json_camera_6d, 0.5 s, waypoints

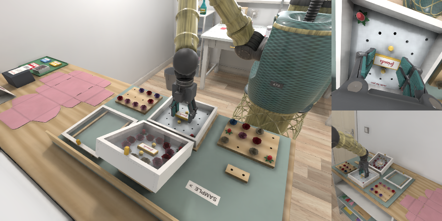R 74 14 719, 3 77 64, 84 32 -43, 66. Base. Camera 528, -4 -77 -64
{"arm": {"position": [0.074, 0.014, 0.719], "rotation": [0.540, -0.555, 0.633, 0.841, 0.325, -0.433], "gripper": 0.066}, "base": [0.000, 0.000, 0.000]}

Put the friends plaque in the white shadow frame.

{"arm": {"position": [0.074, 0.021, 0.725], "rotation": [0.540, -0.555, 0.633, 0.841, 0.325, -0.433], "gripper": 0.063}, "base": [0.000, 0.000, 0.000]}
